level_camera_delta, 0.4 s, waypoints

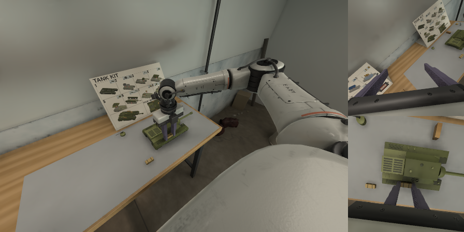R -23 464 374, 0 100 1, 79 0 61, 37. L -471 161 66, -23 66 71, 96 25 7, 128. Base. Camera 512, 0 67 75, 100 0 0

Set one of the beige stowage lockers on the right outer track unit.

R502513500499500500496 L500500501 B500500500
